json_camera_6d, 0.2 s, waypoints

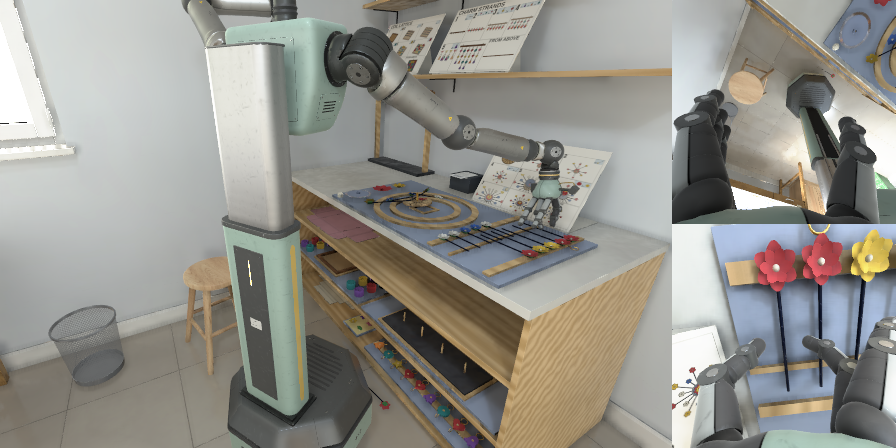R 705 -3 1174, 6 98 18, -89 14 -44, 43, tips 0 -31 145, 23 100 131, 0 29 147, -23 103 129. L -217 -552 1455, 1 92 38, 84 20 -50, 126, tips 0 76 145, 23 -74 147, 0 -74 147, -23 -74 147. Base. Camera 1308, -2 -92 -38
{"right": {"position": [0.705, -0.003, 1.174], "rotation": [0.457, 0.134, -0.879, -0.887, 0.139, -0.440], "gripper": 0.043, "thumb": [0.000, -0.031, 0.145], "index": [0.023, 0.100, 0.131], "middle": [0.000, 0.029, 0.147], "ring": [-0.023, 0.103, 0.129]}, "left": {"position": [-0.217, -0.552, 1.455], "rotation": [0.540, -0.328, 0.776, 0.842, 0.196, -0.503], "gripper": 0.126, "thumb": [0.000, 0.076, 0.145], "index": [0.023, -0.074, 0.147], "middle": [0.000, -0.074, 0.147], "ring": [-0.023, -0.074, 0.147]}, "base": [0.000, 0.000, 0.000]}

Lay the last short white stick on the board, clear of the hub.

{"right": {"position": [0.702, -0.020, 1.170], "rotation": [0.503, 0.120, -0.856, -0.861, 0.151, -0.485], "gripper": 0.042, "thumb": [0.000, -0.031, 0.145], "index": [0.023, 0.104, 0.128], "middle": [0.000, 0.029, 0.147], "ring": [-0.023, 0.103, 0.129]}, "left": {"position": [-0.217, -0.552, 1.456], "rotation": [0.539, -0.327, 0.776, 0.842, 0.195, -0.503], "gripper": 0.126, "thumb": [0.000, 0.076, 0.145], "index": [0.023, -0.074, 0.147], "middle": [0.000, -0.074, 0.147], "ring": [-0.023, -0.074, 0.147]}, "base": [0.000, 0.000, 0.000]}
